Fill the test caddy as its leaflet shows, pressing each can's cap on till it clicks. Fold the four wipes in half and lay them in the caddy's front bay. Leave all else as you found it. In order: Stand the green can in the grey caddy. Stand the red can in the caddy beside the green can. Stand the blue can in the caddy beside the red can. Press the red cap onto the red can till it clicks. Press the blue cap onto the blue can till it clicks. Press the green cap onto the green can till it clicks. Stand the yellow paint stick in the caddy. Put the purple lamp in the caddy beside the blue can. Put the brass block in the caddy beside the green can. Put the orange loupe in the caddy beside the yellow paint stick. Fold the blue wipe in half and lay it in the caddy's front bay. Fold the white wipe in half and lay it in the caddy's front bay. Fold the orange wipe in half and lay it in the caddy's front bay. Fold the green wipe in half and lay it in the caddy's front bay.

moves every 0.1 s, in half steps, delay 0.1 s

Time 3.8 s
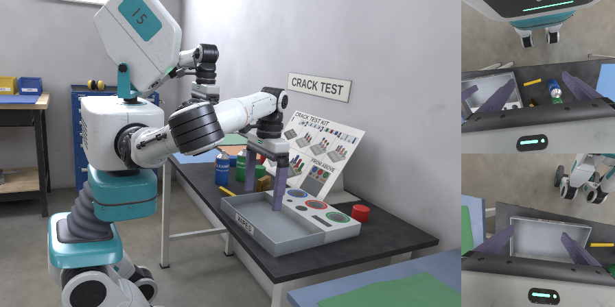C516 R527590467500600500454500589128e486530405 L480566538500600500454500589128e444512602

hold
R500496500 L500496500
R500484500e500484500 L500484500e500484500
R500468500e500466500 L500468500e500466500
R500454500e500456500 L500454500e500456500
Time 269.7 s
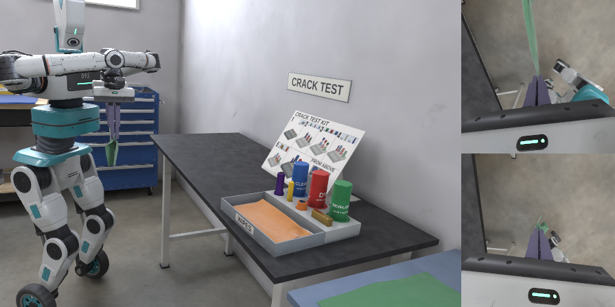C516 R396576541500600500405500468003e323520514 L380576589500600500405500468002e409513656

B500500417
B500500418
B500500419
B500500421
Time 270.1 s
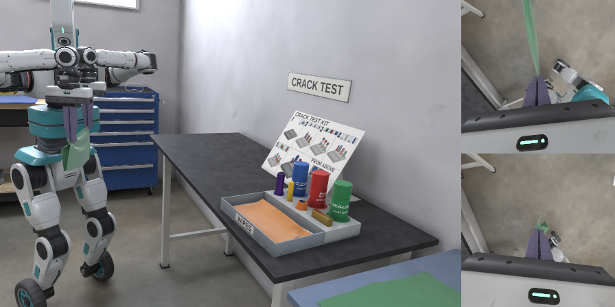C516 R367576522500600500400500493003e289520515 L364576573500600500400500493002e408513631

B500500423
B500500426
B500500429
B500500433
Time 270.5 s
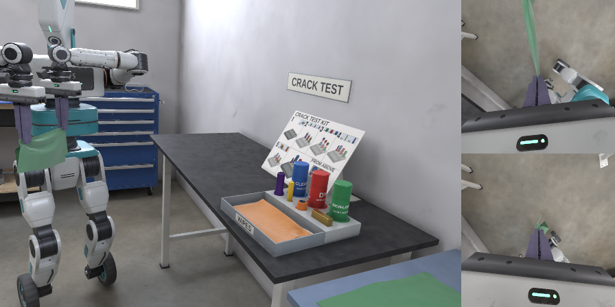C516 R336576512500600500401500517003e260520523 L345576562500600500401500517002e402513608

B500500437
R502500499 B500500441
B500500445
L503500500 B500500450
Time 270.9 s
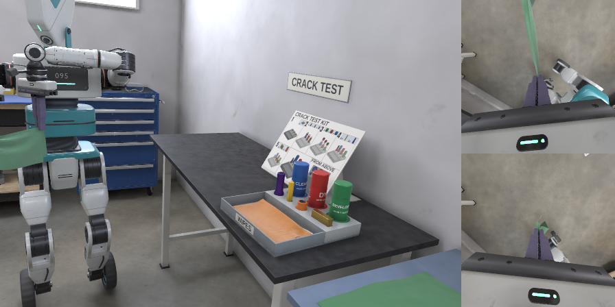C516 R311576509500600500406500535003e238520534 L329576557500600500406500535002e393513592

B500500455
B500500461
B500500466
B500500472
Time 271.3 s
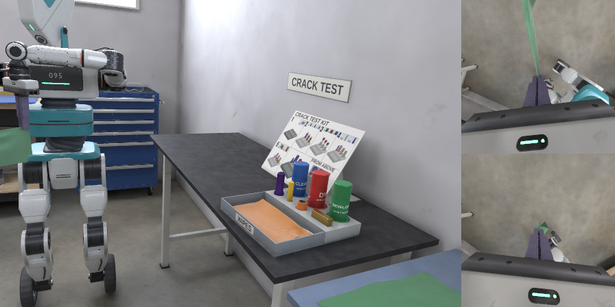C516 R293576510500600500412500547003e225520544 L317576555500600500412500547002e386513582

R503500500 B500500478
B500500484
B500500490
L501500502
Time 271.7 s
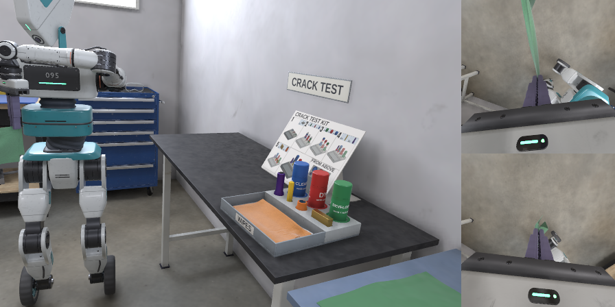C516 R284576512500600500415500553003e220520548 L311576555500600500415500553002e383513578

B504500503
B510500509
B516500515
B523500521
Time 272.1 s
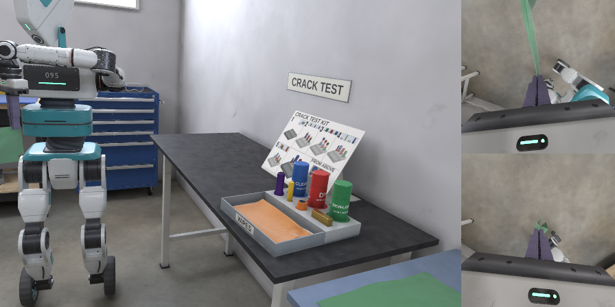C516 R287576509500600500414500551003e224520542 L314576552500600500414500551002e386513576

R502500499 L502500499 B530501526
R503500498 B536501531
B541501537
B546502542
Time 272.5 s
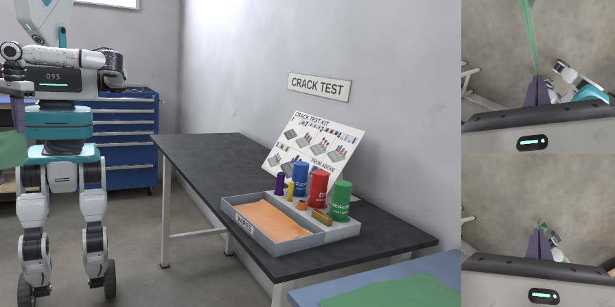C516 R304576494500600500410500544003e239520520 L326576540500600500410500544002e397513569

L503500500 B551503546
B556503550
B560503554
B563503558
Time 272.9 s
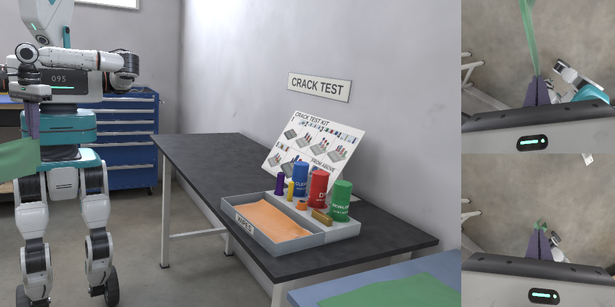C516 R335576473499600500405499530003e268520488 L351576522500600500405500530002e417513561

R502500499 B566503560
R503500500 B568504561
B570504563
B571504564
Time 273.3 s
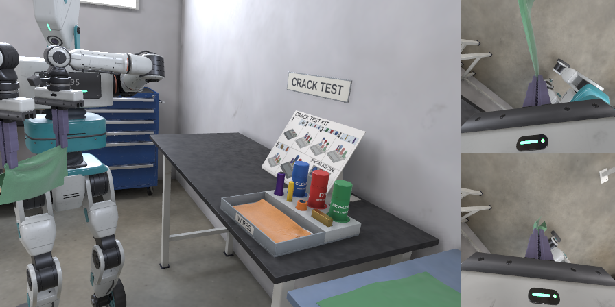C516 R378576453499600500401499512003e310520456 L384576504499600500401500512002e443513555

B571504564
B571505564
B570504563
B568504561
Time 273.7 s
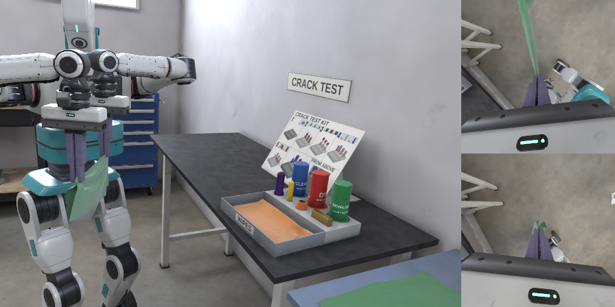C516 R427576442499600500400499492003e360520430 L423576493499600500400499492002e470513554

B566504559
R500500500499498498500 B563503557
B559503554
B555503551
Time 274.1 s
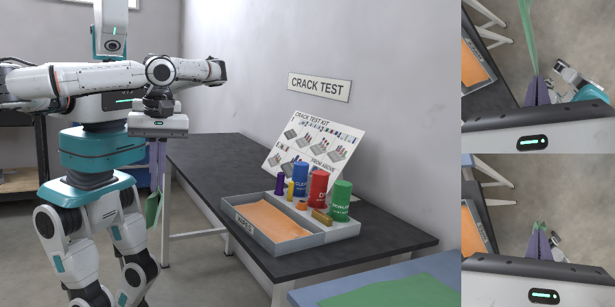C516 R473576439500600500404499474003e407520417 L459576489499600500403499474002e494513558

R498498501 B551502546
R498498501 B546501542
B541501537
B535501531
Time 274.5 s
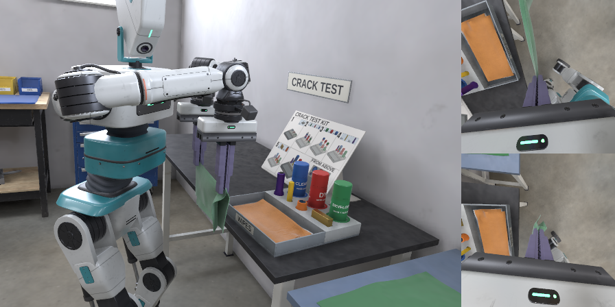C516 R507576444500600499408499460003e444520412 L487576491499600500408499461002e511513563

B529501526
L497498500 B523501521
B516500515
R498500497 L497500500 B509500508
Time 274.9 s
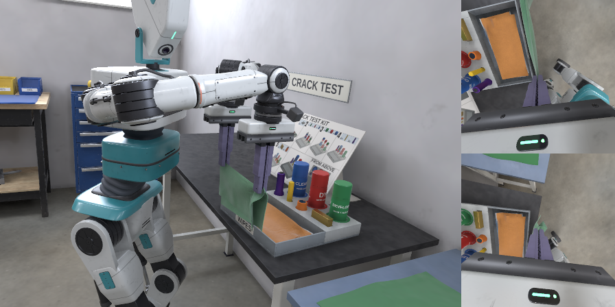C516 R526576448500600499411499454003e463520411 L503576493499600500411499454002e520513567

hold
L497500500
R498498501
hold
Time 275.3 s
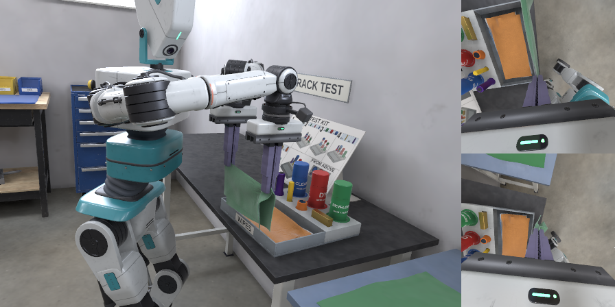C516 R527576448500600500412500453003e463520411 L504576493500600500411500454002e520513567

hold
hold
hold
hold
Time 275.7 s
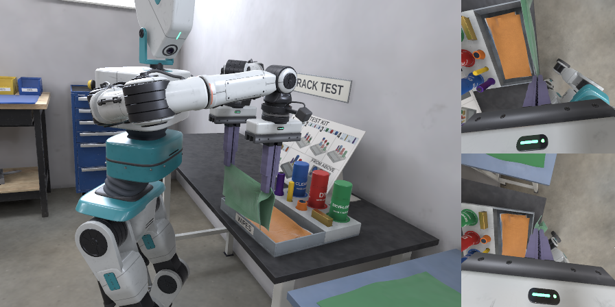C516 R528576448500600499412500453003e463520411 L504576493500600500411500454002e520513567

hold
hold
hold
hold
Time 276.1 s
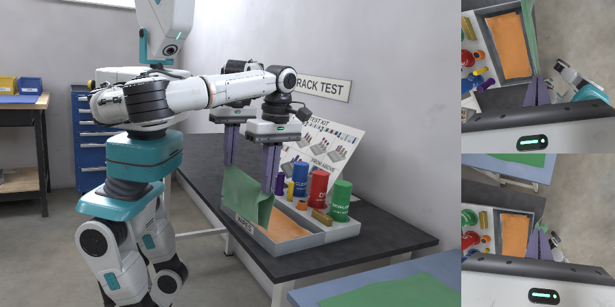C516 R528576448500600499412500453003e463520411 L504576493500600500411500454002e520513567

hold
hold
hold
hold
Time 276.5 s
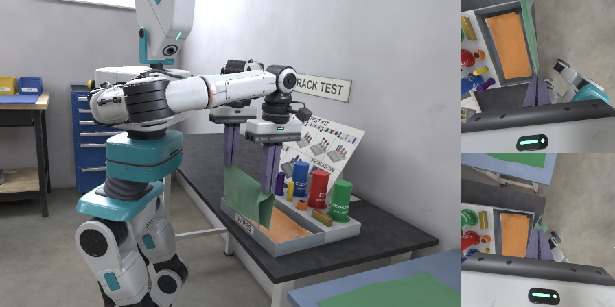C516 R528576448500600499412500453003e463520411 L504576493500600500411500454002e520513567

hold
hold
hold
hold
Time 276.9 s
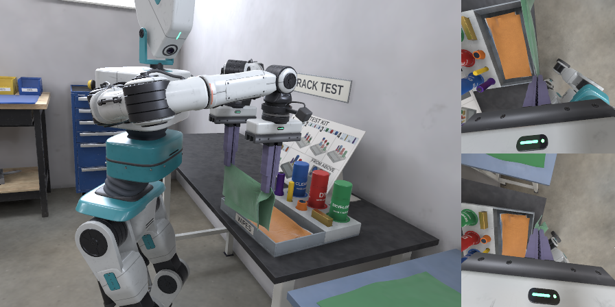C516 R528576448500600499412500453003e463520411 L504576493500600500411500454002e520513567

hold
R500508503 L500508503
R498516504 L497518505
R498526507 L495526507502498499500
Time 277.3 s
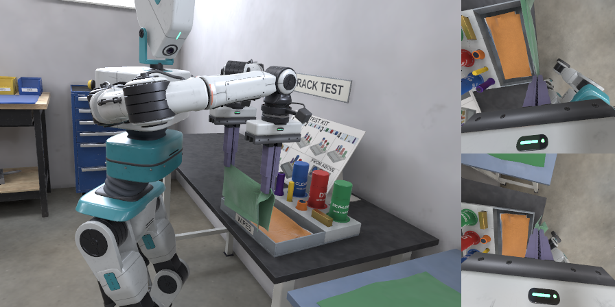C516 R527577449500600499412500453003e464521411 L504578494500600500411499454002e521514567

R499532508 L496532508
R497538510 L495536509500498500500
R499538511502498499500 L496538511
R506536513 L503536513500498500500
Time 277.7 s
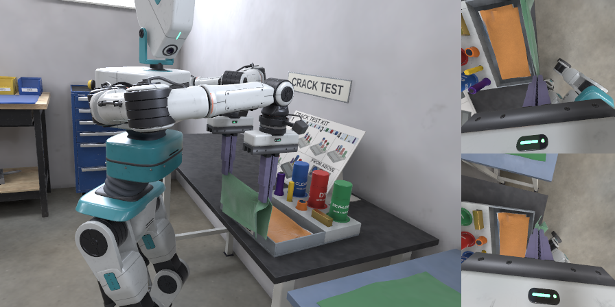C516 R527585451500600500412500452003e464524411 L503585496500600500412500452002e522518569

R513530513500498500500 L510532513
R521526517 L520526515
R528520519 L528518519
R532516518 L530516519
